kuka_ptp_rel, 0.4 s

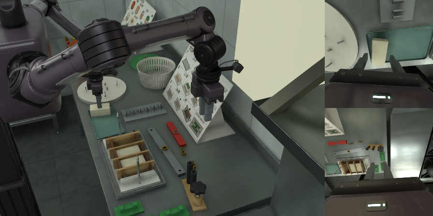R joints 139 41 -141 86 -79 35 -57, 526 -340 393, 0 0 -100, -1 -100 0, 24. L joints 83 76 -122 119 -56 -19 -64, 312 323 74, -1 0 -100, -19 -98 0, 64. Torso joints 882. Base. Camera 124 -1076 1008, 28 77 -58, 94 -35 -2

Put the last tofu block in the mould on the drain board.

L: PTP_REL {A1 -1.34, A2 -0.10, A3 -0.46, A4 -0.78, A5 2.25, A6 -0.40, A7 -1.24}
L: GRIP(61.4)
